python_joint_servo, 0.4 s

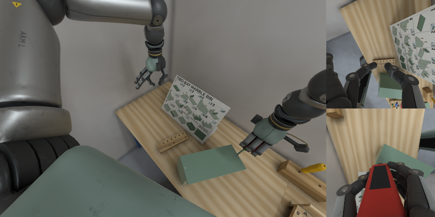R joints 124 40 -123 121 -69 18 10, 455 -201 314, -2 0 -100, -92 39 2, 35, tips 0 -26 144, 23 24 146, 0 27 146, -23 23 146. L joints 127 37 -127 94 -76 28 -87, 562 281 378, -1 0 -100, 67 -74 0, 16, tips 0 18 145, 23 -102 129, 0 -16 147, -23 -102 129. Torso joints 852. Base. Camera 123 34 774, 58 27 -77, 43 -90 0
right.servo_j([2.161, 0.690, -2.145, 2.105, -1.200, 0.311, 0.174])
right.gripper.move(0.035)
right.move_thumb(0.000, -0.026, 0.144)
right.move_index(0.023, 0.024, 0.146)
right.move_middle(0.000, 0.027, 0.146)
right.move_ring(-0.023, 0.023, 0.146)
left.servo_j([2.223, 0.653, -2.223, 1.638, -1.321, 0.492, -1.525])
left.gripper.move(0.016)
left.move_thumb(0.000, 0.018, 0.145)
left.move_index(0.023, -0.102, 0.129)
left.move_middle(0.000, -0.016, 0.147)
left.move_ring(-0.023, -0.102, 0.129)
torso.move(0.852)
base.move(0.000, 0.000, 0.000)

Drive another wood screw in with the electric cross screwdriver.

right.servo_j([2.141, 0.695, -2.155, 2.105, -1.189, 0.291, 0.181])
right.gripper.move(0.020)
right.move_thumb(0.000, 0.010, 0.126)
right.move_index(0.023, 0.002, 0.138)
right.move_middle(0.000, 0.004, 0.139)
right.move_ring(-0.023, 0.003, 0.139)
left.servo_j([2.222, 0.649, -2.223, 1.633, -1.322, 0.494, -1.527])
left.move_thumb(0.000, 0.018, 0.146)
